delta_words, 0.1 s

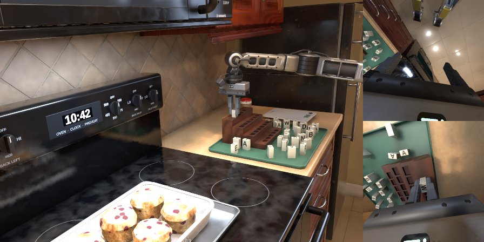R 194 343 1214, 0 100 0, -83 0 56, 15. L 547 194 785, 0 100 0, 25 0 -97, 110. Camera 470, -2 29 96, 100 6 0

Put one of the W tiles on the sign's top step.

R down 1 tipaway 0 open 11 L right 0 tipaway 0
